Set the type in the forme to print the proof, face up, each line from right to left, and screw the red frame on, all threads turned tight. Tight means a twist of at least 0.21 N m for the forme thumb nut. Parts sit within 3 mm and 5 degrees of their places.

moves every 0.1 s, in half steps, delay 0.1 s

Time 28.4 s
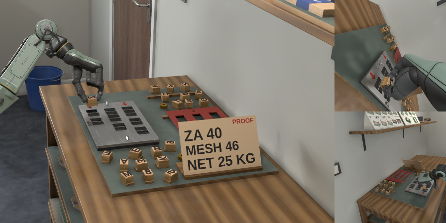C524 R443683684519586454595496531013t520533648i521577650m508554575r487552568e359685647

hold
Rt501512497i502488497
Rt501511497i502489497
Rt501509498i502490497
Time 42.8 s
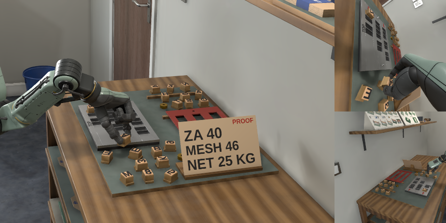C524 R474683618544587477551497586013t520533649i521577650m508554576r487550568e377683635

R477498582502528500500t501508498i501493498m500500501
R477498578502526500500t501513497i501488497
R474498572500524498500t502515497i502485496
R471498567500522498500
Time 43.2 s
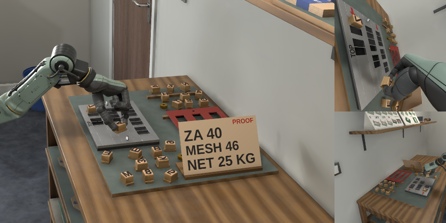C524 R469682637538587468569497572013t520533648i521577650m508554576r487551568e364685644

R471496565502522500500m500500499
R470496561502520500500t501513497i502487496r500500499
R470498559500520500500t501511497i502488497
R468500559500520500500t500510497i501490497
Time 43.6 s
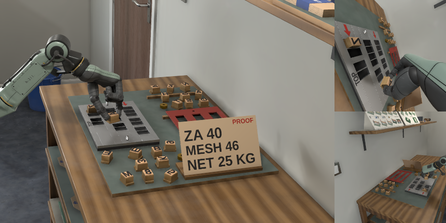C524 R462682651532587462581496559013t520534649i521577650m508554576r487551568e356685645

R468498557500520500500t500509498
R466498557500520500500i501491498
R463498556502518500500t501511497i501489497
R461500556502518500500t502513497i502488497
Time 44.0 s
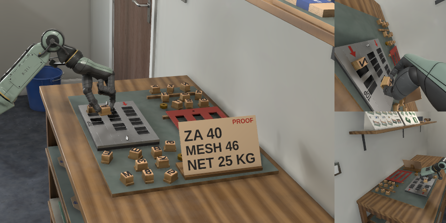C524 R455681663526586457589496546013t520533648i521577650m508554576r487551567e355685644

R463502554500520502500t502512497
R468506549500518502500t501511497i502488497
R480510531500510502500
R490512514500504502500
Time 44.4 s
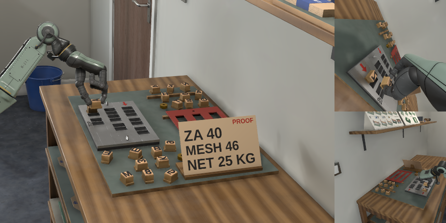C524 R447682675520586454594495533013t520534648i521577650m508554576r487551567e357685645

hold
R498502502
hold
hold
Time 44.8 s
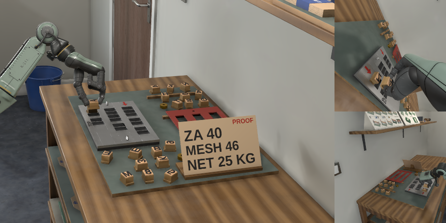C524 R445683677519587454595496531013t520533648i521577650m508554576r487551567e357685645

hold
R500500498500502500500
hold
hold
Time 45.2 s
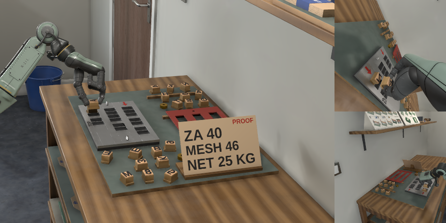C524 R445683677518587454595496530013t520533648i521577650m508554576r487551567e357685645

R502508500500498500500
R502518498
R500522498
R500522500
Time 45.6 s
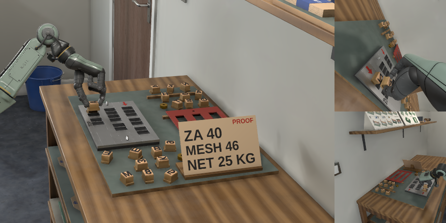C524 R445685677518587454595496531013t520533648i521577650m508554576r487551567e356685644

R500520500
R500516500
R500512500
R500510500
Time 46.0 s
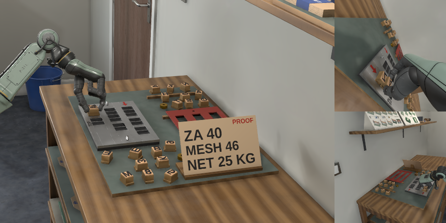C524 R445690677518587454595496531013t520533648i521577650m508554576r487551567e354685642

Rt502512497i502488496
Ri502486496
R500502498500500498500t502512498
Rt502515496i502484495
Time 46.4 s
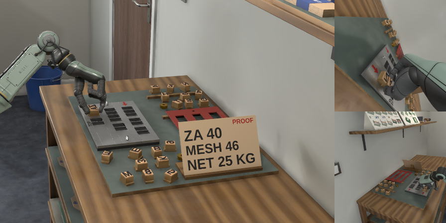C524 R446691677518587454595496531013t520534648i521578650m508554576r487551567e353685641

Rt502516496i502484495
R500498500t502515496i502485496
R500488500
R500478500
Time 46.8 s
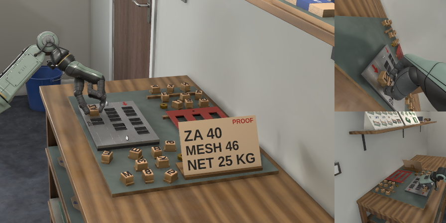C524 R445691677519586454595495531013t520534648i521577650m508554576r487551567e353685641

R500472500t501513497i502486496
R500470500i502487496
R500474500t501512497
R500480500i502488497
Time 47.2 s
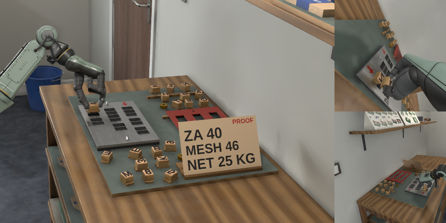C524 R445685677519586454595495531013t520533648i521577650m508554576r487551567e355685643

hold
R500502500
hold
hold
